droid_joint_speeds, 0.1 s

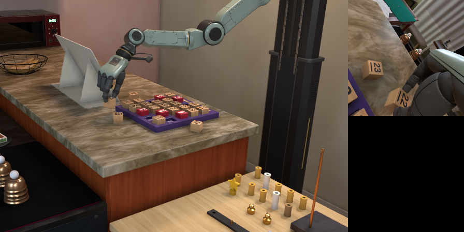R joints 17 45 49 23 -57 -50, 849 -154 75, 15 -13 -98, 91 40 9, 19, tips 20 29 149, 21 80 150, 8 53 78, -13 50 69. Torso joints 805. Base. Camera 1674 1284 585, -59 -73 -33, -79 62 4

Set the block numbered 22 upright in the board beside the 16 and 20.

[0.25, -0.19, 0.63, 0.63, -1.00, -1.01, 0.97, 0.000, 0.000, 0.000, 0.000, 0.000, 0.000, 0.000, 0.000, 0.000, 0.000, 0.000, 0.000, 0.001, 0.000, 0.000, 0.00]
